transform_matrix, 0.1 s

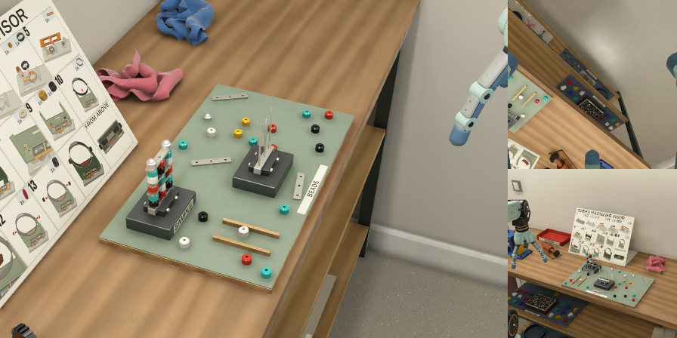R 344 28 340, 0 0 -100, 0 100 0, 142, tips 0 -82 147, 71 41 147, -71 41 147. Base. Camera 607 752 815, 3 -78 -62, -100 -6 4
matrix: -1.000 0.000 0.000 0.344 0.000 1.000 0.000 0.028 0.000 0.000 -1.000 0.340; gripper: 0.142; thumb: 0.000 -0.082 0.147; index: 0.071 0.041 0.147; middle: -0.071 0.041 0.147
base: 0.000 0.000 0.000

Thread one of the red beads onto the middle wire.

base: 0.002 -0.001 -0.002
